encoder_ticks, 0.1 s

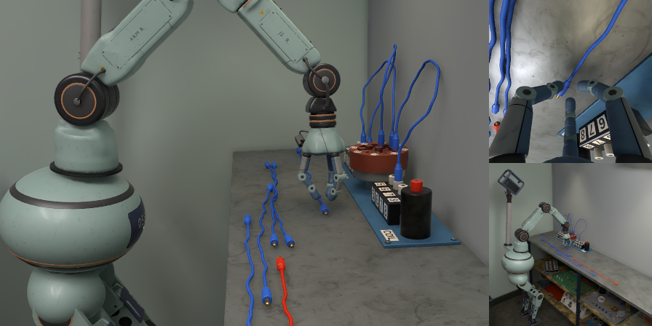R joints 5 34 97 -11 40 3, 506 -84 39, 1 -14 -99, 100 0 1, 26, tips 0 -20 147, 18 11 147, -18 10 146. Torso joints 276. Base. Camera 331 -1282 432, 0 97 -25, 100 -1 -5
2109,2434,3157,1922,2505,2082,26,0,-20,147,18,11,147,-18,10,146,276,0,0,2048

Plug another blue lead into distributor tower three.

2108,2452,3163,1917,2482,2088,26,0,-21,147,18,11,147,-19,10,147,276,0,0,2048
